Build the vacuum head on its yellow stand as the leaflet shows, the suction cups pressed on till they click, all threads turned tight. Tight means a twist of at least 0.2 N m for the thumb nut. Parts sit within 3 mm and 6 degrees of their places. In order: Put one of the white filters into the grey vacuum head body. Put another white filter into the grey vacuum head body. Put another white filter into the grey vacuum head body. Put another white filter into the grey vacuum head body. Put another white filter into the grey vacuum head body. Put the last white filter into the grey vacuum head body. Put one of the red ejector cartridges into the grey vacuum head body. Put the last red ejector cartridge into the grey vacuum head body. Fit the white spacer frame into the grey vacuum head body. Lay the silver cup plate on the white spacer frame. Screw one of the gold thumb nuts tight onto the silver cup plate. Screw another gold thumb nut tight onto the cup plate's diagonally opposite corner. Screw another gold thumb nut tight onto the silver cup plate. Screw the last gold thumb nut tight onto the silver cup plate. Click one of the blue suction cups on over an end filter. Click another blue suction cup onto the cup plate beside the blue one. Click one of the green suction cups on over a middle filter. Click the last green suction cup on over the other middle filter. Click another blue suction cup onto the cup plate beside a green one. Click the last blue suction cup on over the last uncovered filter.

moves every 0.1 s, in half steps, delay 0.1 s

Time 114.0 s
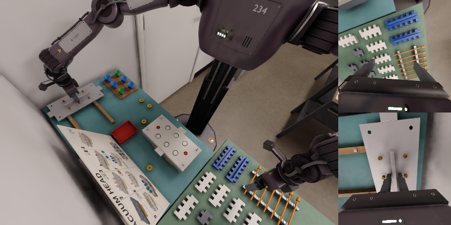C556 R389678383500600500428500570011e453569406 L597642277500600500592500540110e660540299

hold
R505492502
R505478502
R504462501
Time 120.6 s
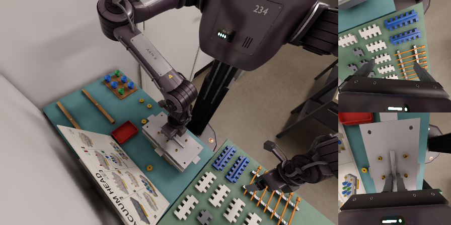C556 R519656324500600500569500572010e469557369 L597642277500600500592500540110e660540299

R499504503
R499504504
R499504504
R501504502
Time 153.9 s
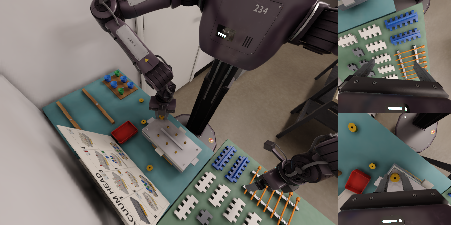C556 R506661352500600500600500503035e454567397 L597642277500600500592500540110e660540299

R499500503500394500500
R501500502500394500500
R501498502500394500500e500480487
R499498503500394500500
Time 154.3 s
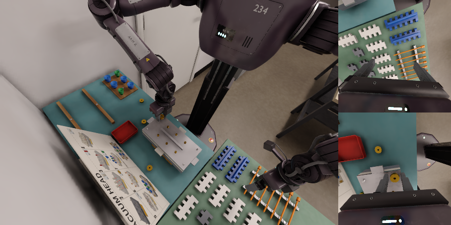C556 R506661352500600500567500575035e454564395 L597642277500600500592500540110e660540299

R499500503500394500500
R501500502500394500500e500480487
R499498503500394500500
R499498503500394500500
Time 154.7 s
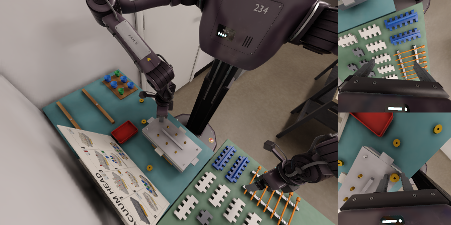C556 R506661352500600500482500598035e454559392 L597642277500600500592500540110e660539299

R499498503499394498500
R501498502499394498500e502476487
R501498502500394500500
R501498502498396501500
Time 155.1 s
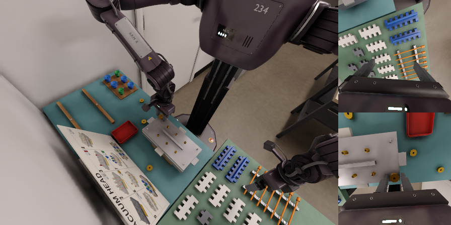C556 R506661352500600500416500555035e455554389 L597642277500600500592500540110e660540299

R501498504500396500500
R499500504500394500500e507474483
R499500503499392498500
R498498501499394498500e501490497
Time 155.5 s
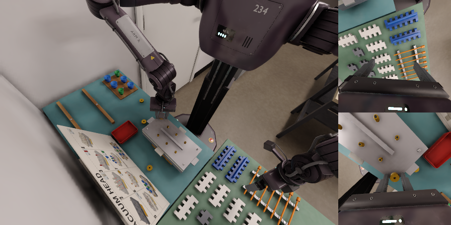C556 R506661352500600500401500488035e456550387 L597642277500600500592500540110e660540299

R501498502500394500500
R499498504500394500500e501496496
R499500503500394500500e498502501
R501500502500394500500
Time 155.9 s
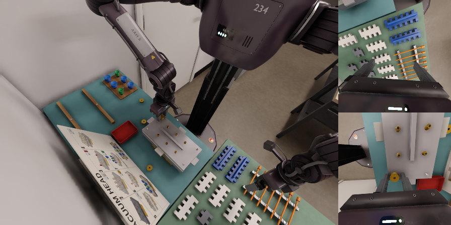C556 R506661352500600500449500414035e456549386 L597642277500600500592500540110e660540299

R501498502500394500500e500504500
R499498503500404500500
R499500503500444500500
hold
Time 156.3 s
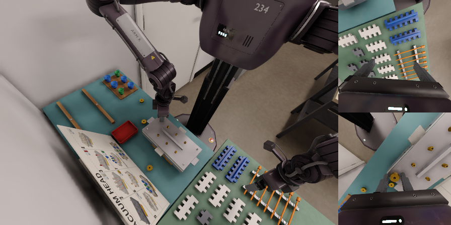C556 R506661352500600500514500401035e456549386 L597642277500600500592500540110e660539299

R499498504500498500500
R499498504500500500483
hold
hold
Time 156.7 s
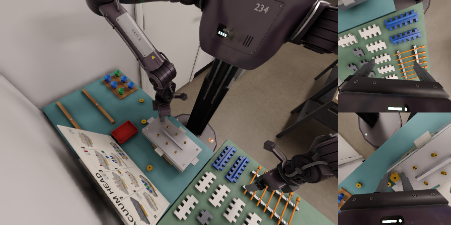C556 R506661352500600500522500402035e456548386 L597642277500600500592500540110e660539299

hold
hold
hold
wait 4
R499500503499506498500
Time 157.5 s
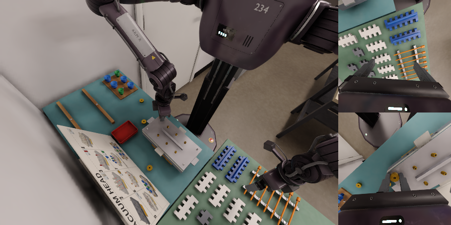C556 R506661352500600500522500402025e457548385 L597642277500600500592500540110e660539299

R499500503499530498500
R499500503500556500490
R499500503498582501500
R499500503500598500500
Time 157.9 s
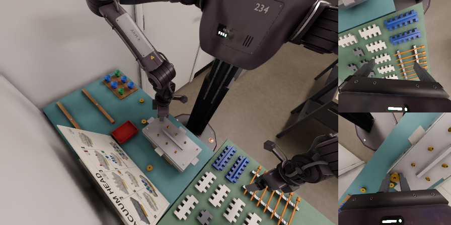C556 R506661352500600500500500400025e456550387 L597642277500600500592500540110e660539299

R499500503500604500500
R499500503500606500500
R499500503500608500500e497518510
R499500503500606500500
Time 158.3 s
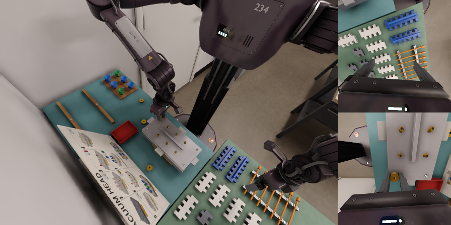C556 R506661352500600500430500429025e454555391 L597642277500600500592500540110e660539299

R499500503500604500500
R499500503500606500500
R499500503500606500500
R499500503500606500500e501512504
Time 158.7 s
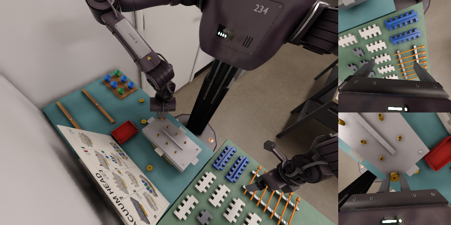C556 R506661352500600500400500502025e454559393 L597642277500600500592500540110e660540299

R499500503500606500500
R499500503500606500500
R499500503500608500500
R499500503500606500500
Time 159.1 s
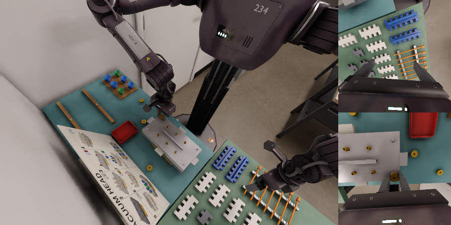C556 R506661352500600500432500573025e454563395 L597642277500600500592500540110e660540299

R499500503500606500500
R499500503500606500500e501512504
R499500503500606500500
R499500503500606500500e501506502
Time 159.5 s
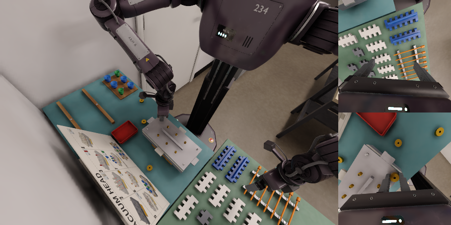C556 R506661352500600500507500600025e454567397 L598642277500600500592500540110e660540299

R499500503500606500500e501496496
R499500503500606500500
R499500503500606500500e501502497
R499500503500606500500e498492494
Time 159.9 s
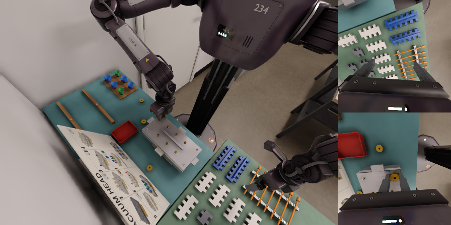C556 R506661352500600500577500564025e454568398 L598642277500600500592500540110e660539299

R499500503500606500500
R499500503500606500500
R499500504500606500500e500510506
R499500504500596500500
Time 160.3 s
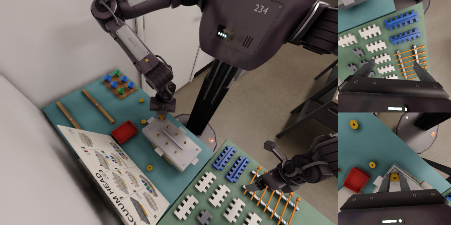C556 R506661352500600500599500489025e455569398 L597642277500600500592500540110e660540299

R499500504500558500500
hold
hold
R499500503500500500511
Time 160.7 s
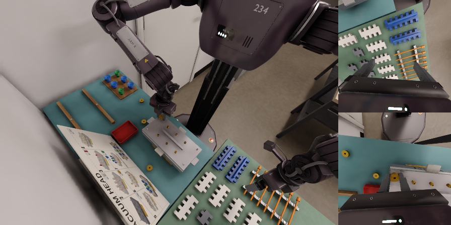C556 R506661352500600500584500446025e455570399 L597642277500600500592500540110e660540299

hold
hold
hold
hold
hold
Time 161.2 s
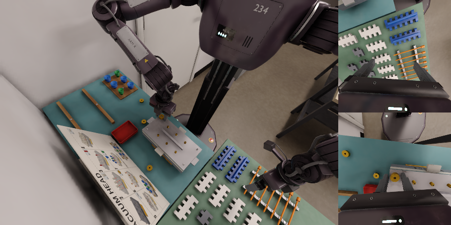C556 R506661352500600501584500446036e455570399 L597642277500600500592500540110e660540299

hold
R501498504498482501500
R501498504498456501500
R499500503500430500500
R499500503502408499500e497484491
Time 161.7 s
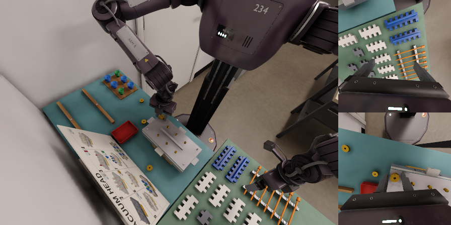C556 R506661352499600500592500460036e455570399 L597642277500600500592500540110e660540299

R501498502500398500500
R501498502499394498500
R501500502500394500500e497482491
R499500503500394500500
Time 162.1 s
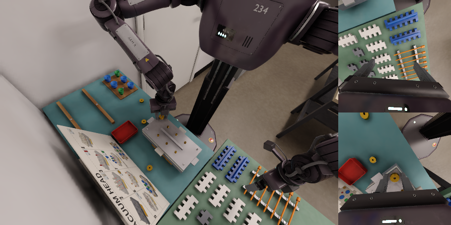C556 R506661352500600500595500533036e454567397 L597642277500600500592500540110e660540299

R501498502500394500500
R501498502500394500500e500482487
R501498502500394500500
R499500504500394500500
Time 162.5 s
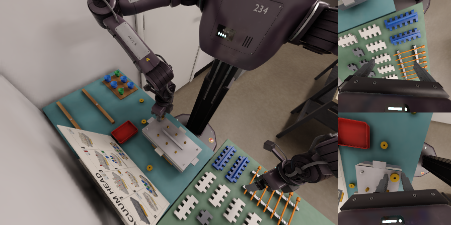C556 R506661352500600500532500595036e454562394 L597642277500600500592500540110e660540299

R499500504500394500500e498480490
R499498503500394500500
R501498502500396500500
R501500502499394498500e503478486
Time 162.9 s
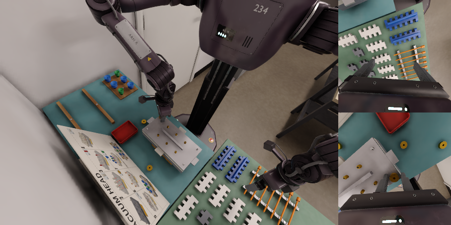C556 R506661352500600500463500593036e454559392 L597642277500600500592500540110e660540299

R499500503499394498500
R499498503498394501500
R501498502498394501500
R501498502500394500500e507478483
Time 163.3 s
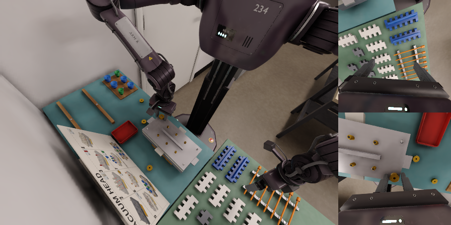C556 R506661352500600500407500537036e455554390 L597642277500600500592500540110e660540299

R499500503500394500500
R499498503500394500500
R499498504500394500500
R501500502500394500500e504494494
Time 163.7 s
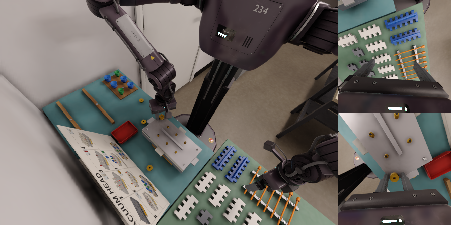C556 R506661352500600500409500459036e456550387 L597642277500600500592500540110e660540299

R501500502500394500500e500504500
R499500503500396500500e498502501
R499498503500396500500
R499498503500394500500
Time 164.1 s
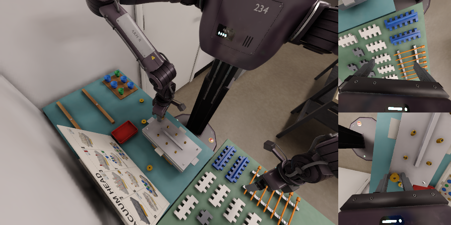C556 R506661352500600500467500406036e456549386 L597642277500600500592500540110e660540299

R501498502500422500500
R501500502500466500500
hold
R499500503500500500482
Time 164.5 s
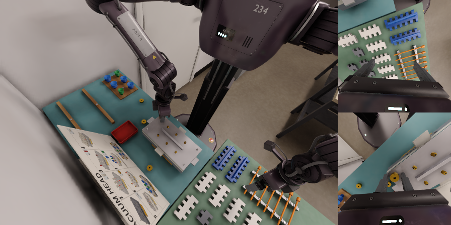C556 R506661352500600500521500402036e457546384 L597642277500600500592500540110e660540299

hold
hold
hold
hold
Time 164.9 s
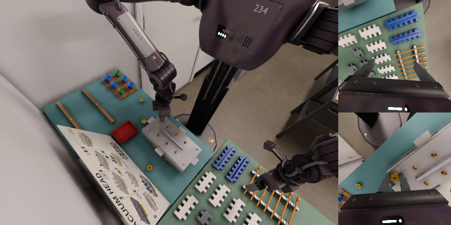C556 R506661352500600500522500402025e457546384 L597642277500600500592500540110e660540299

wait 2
R499498504500516500490
R499498504500542500500
R499498503500570500500
R499498503500590500500
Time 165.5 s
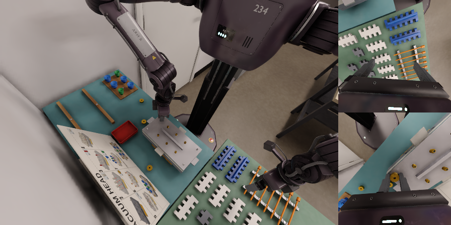C556 R506661352500600500507500400025e457547385 L597642277500600500592500540110e660540299

R501498502500600500500
R501498502500604500500
R501498502500606500500
R499498503500606500500e496518512
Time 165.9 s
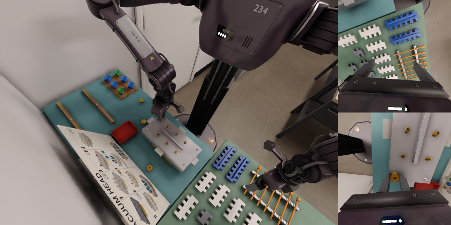C556 R506661352500600500431500428025e455554389 L597642277500600500592500540110e660540299

R499498503498604501500
R499498503498604501500
R499498503500604500500
R499498503500604500500
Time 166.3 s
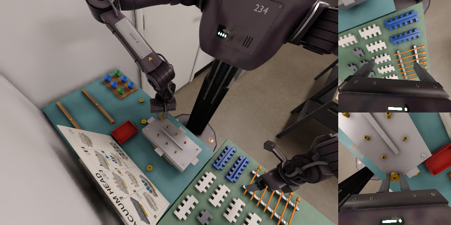C556 R506661352500600500401500490025e454557391 L597642277500600500592500540110e660540299

R499498503498606501500e499514509
R499498503498606501500
R499498503500604500500
R499498503500604500500
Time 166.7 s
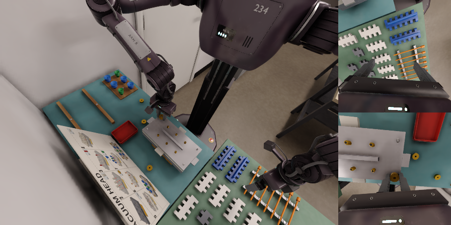C556 R507661352500600500423500564025e454561394 L598642277500600500592500540110e660540299

R499498503500592500500
R499498503500570500500e501506502
R499498503500556500500
R499498503500552500500
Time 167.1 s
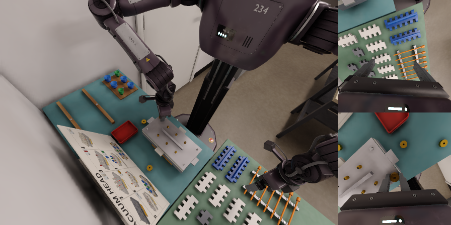C556 R507661352500600500480500598025e454564396 L597642277500600500592500540110e660540299

R497498503500552500500
R497498503500552500500
R497498503500552500500
R497498503500552500500
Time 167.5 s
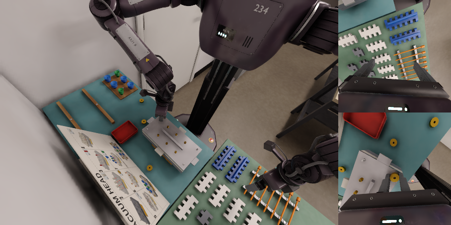C556 R507661352500600500520500598025e454566397 L598642277500600500592500540110e660540299

R497498503500538500500
R499500503500490500500
hold
hold
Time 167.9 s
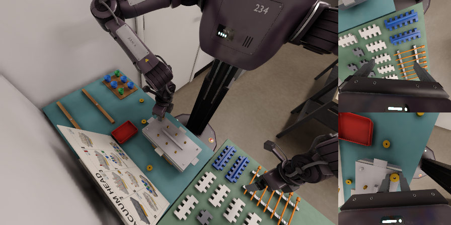C556 R506661352500600500538500593025e454567398 L597642277500600500592500540110e660539299

hold
hold
R501500502500524500500
R501500502500546500500
R501500502500544500500
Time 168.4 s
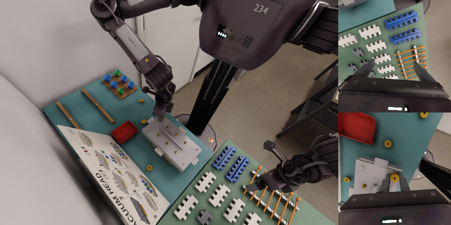C556 R506661352500600500540500592024e454568398 L597642277500600500592500540110e660540299

R501500502500532500500
R501500502500518500500
hold
hold
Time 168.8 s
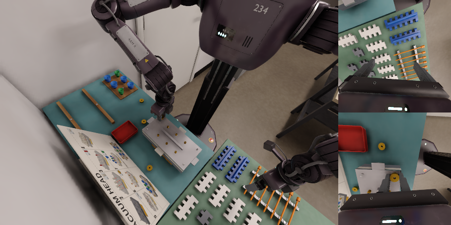C556 R506661352500600500560500580025e455569398 L597642277500600500592500540110e660540299

R499500503500528500500e499498498
R499500503500552500500e497486492
R499498503500546500500
R501498502500530500500
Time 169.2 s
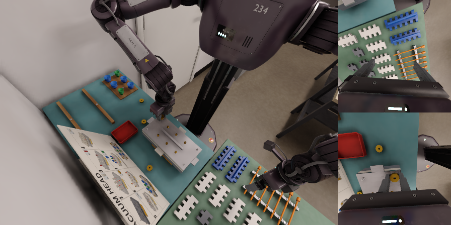C556 R506662352500600500574500568025e454568397 L597642277500600500592500540110e660540299

R501498502498516501500
hold
hold
R499498503500526500500
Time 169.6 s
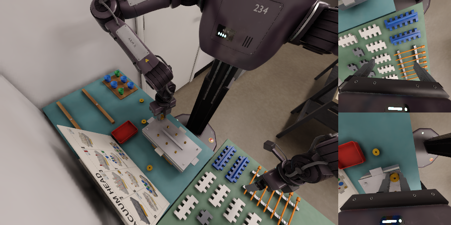C556 R506662352500600500582500557024e454568398 L597642277500600500592500540110e660540299

R499498503500548500500e499502503
R499500503500544500500
R501500502500528500500
R501500502500516500500
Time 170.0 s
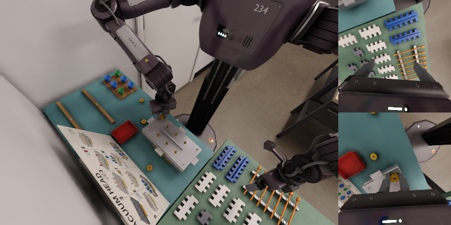C556 R506661352500600500594500535024e454568398 L597642277500600500592500540110e660539299

hold
hold
R501500502499530498500
R501500502499552498500e499496498
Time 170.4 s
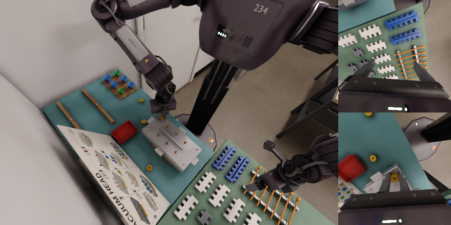C556 R506661352500600500595500530023e455569398 L597642277500600500592500540110e660539299

R499500503500548500500e497486492
R499500504500532500500
R499500503500518500500
hold
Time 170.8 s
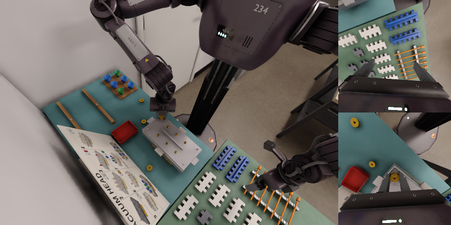C556 R506661352500600500600500501025e454567398 L597642277500600500592500540110e660540299

hold
R499498503500502500511
hold
hold
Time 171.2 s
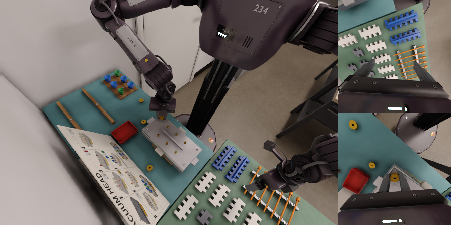C556 R506661352500600500600500498032e454567398 L597642277500600500592500540110e660540299

hold
R501498504
R501488502e498488494
R499476504498498501504e496476495
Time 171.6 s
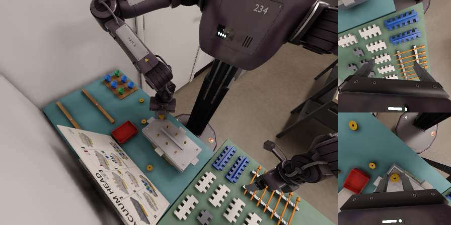C556 R506660352500600500600500497036e454566397 L597642277500600500592500540110e660540299

R492466513498490501500e490470508
R484464525500480500500e485460518
R473484542500460500500e484462533
R463508552500442500500e483476553
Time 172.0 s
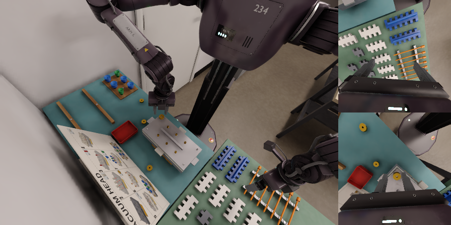C556 R504654355500600499600500509040e452561399 L597642277500600500592500540110e660540299

R458522560500434500500e488492566
R454526561500432500500e491500576
R457526562500432500500
R457526562500434500500
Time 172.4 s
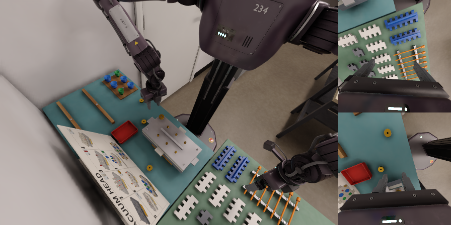C556 R495659368500600500583500556040e449558414 L597642277500600500592500540110e660540299

R457526562500432500500
R456526561500432500500
R458526560498432501500
R460526559498434501500
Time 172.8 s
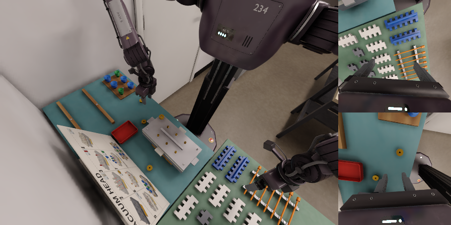C556 R485665381500600500545500589040e449556432 L597642277500600500592500540110e660539299

R465524551500438500500
R473524537500448500500
R482530526500470500500
R490534519
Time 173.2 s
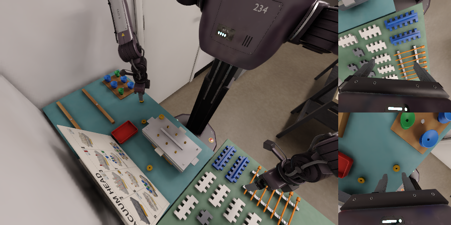C556 R478671391501600500505500600040e452555444 L597642277500600500592500540110e660539299

R495528510499498503500
R499518504
R503508501500500500500
hold
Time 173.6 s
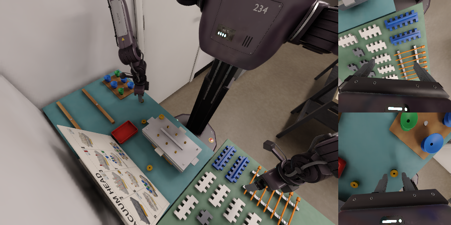C556 R477677392500600500503500600040e452556443 L597642277500600500592500540110e660539299

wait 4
R502498499
hold
hold
hold
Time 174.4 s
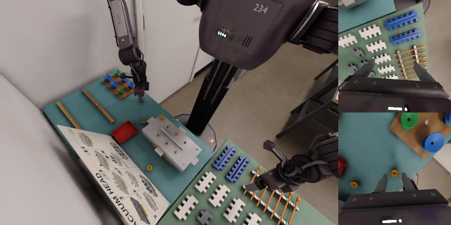C556 R477677392500600500503500600040e452556442 L597642277500600500592500540110e660539299

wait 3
R501508502
R501518502
R500524500
R500528500e500520487
